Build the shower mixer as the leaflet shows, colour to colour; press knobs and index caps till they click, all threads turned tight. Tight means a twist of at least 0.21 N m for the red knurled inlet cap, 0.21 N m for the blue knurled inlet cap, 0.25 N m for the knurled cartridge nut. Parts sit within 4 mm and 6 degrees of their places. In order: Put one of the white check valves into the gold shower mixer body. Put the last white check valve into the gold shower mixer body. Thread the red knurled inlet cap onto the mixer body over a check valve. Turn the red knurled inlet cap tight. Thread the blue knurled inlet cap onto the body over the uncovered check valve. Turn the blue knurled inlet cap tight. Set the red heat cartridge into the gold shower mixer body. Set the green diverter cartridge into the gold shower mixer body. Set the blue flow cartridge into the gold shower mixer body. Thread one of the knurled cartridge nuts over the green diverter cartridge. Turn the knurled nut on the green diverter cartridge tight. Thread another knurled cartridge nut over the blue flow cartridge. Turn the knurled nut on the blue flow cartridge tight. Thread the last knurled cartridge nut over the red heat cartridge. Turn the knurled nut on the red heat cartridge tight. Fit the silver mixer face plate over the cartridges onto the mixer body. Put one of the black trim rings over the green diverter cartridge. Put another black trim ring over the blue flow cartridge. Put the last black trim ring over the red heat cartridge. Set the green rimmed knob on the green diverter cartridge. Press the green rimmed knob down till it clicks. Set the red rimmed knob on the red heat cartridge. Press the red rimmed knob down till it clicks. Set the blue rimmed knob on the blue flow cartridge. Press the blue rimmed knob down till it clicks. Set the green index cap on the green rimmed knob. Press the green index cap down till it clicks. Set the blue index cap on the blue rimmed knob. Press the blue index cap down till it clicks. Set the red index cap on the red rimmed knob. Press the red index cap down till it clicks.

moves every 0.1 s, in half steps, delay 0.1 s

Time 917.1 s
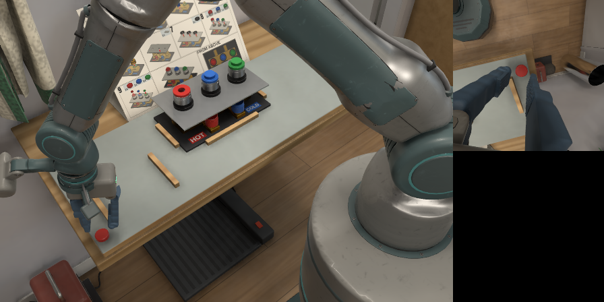C547 R426677366487599499402487482033e495539363

R501510499
R503504500
R503500500499500501500
hold
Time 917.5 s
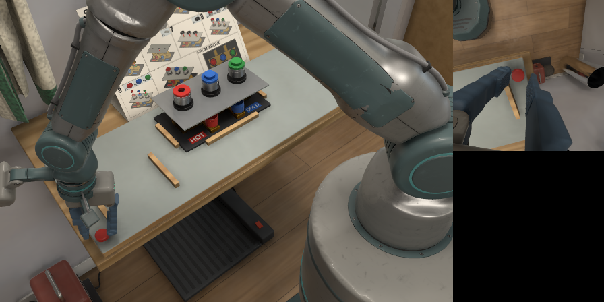C547 R425680365487599499403487481033e493541362

hold
hold
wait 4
R504508504
R504518510
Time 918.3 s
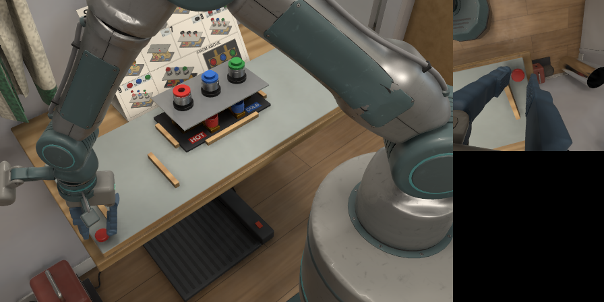C547 R425680365487599498403486481033e493541362

R503526509
R503524503
R506518500
R507510499
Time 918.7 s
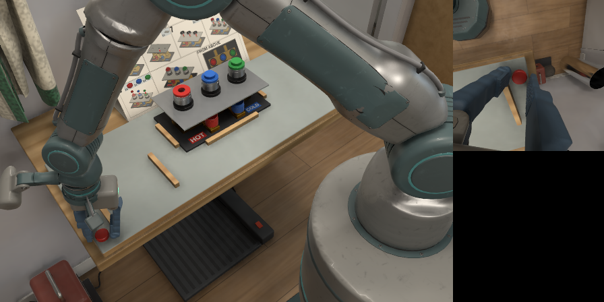C547 R425685367487599498403487481033e490544363

R506502500
hold
hold
R501496499500500500483
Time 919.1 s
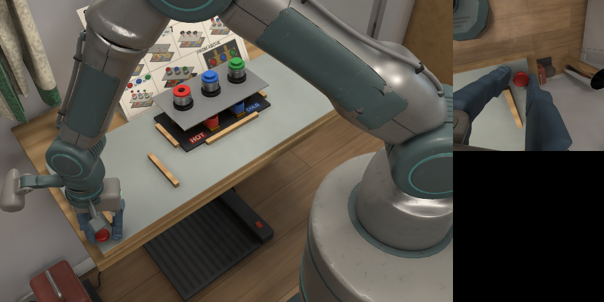C547 R426686367487599498403487481033e490545363

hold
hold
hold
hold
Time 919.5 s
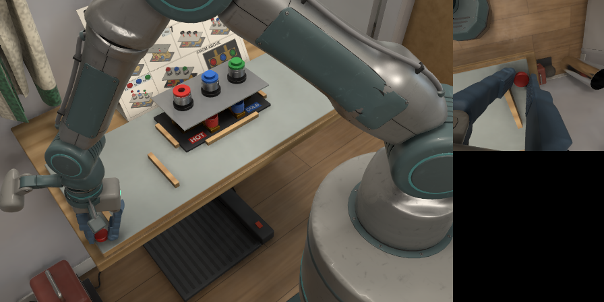C547 R426686367487599498403487481026e490545363

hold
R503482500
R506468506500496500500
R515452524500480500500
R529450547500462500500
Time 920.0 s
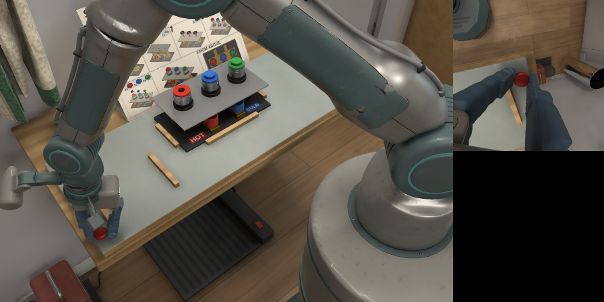C547 R426684367487599498403487480025e491543363

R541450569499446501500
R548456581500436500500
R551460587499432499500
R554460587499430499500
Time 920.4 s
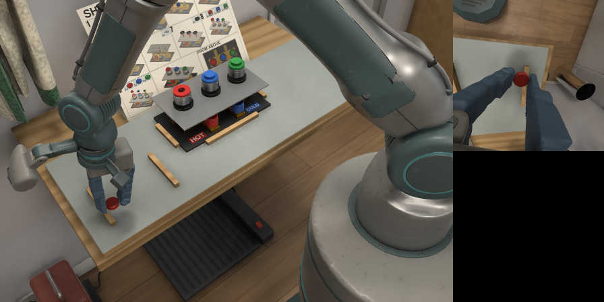C547 R433674379487599493415485449027e499536371

R555460589500430500500
R556460590500430500500
R556460590500430500500
R555460592499430499500
